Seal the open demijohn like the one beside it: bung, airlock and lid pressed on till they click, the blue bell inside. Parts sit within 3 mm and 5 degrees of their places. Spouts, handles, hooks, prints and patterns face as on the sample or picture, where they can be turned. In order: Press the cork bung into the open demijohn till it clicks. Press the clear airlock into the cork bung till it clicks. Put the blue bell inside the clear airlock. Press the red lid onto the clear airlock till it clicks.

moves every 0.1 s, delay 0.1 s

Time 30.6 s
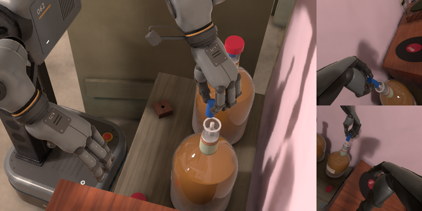C553 R465684352500600500594500465096t517487622i529606624m506607625r482607621e376697363 L532689385504600496437505577012t517467623i525438624m506440625r487444621e495664489

L503505499t501494498i500504499m500502499
L501502500t500496498i500503499
L500501500t500497499i500502499
hold
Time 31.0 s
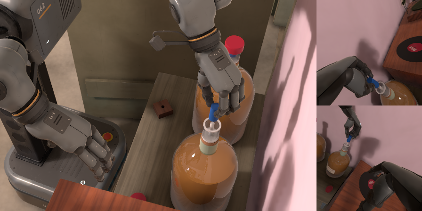C553 R465684352500600500594500465096t517487622i529606624m506607625r482607621e376697363 L533690384504600496437506577013t517468623i525438624m506440624r487444621e495665489

Lt501492498i500504499
Lt502487496i499507498m500504498
Lt502486496i499508498
hold
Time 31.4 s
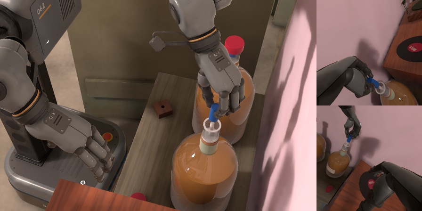C553 R465684352500600500594500465096t517487622i529606624m506607625r482607621e376697363 L533690384504600496437506577011t517467623i525438624m506440624r487444621e495665489

hold
L499503500501500499500t501489497
L499507500502500497500t501490497i499507498
L499510500502500497500t501491497i500506498
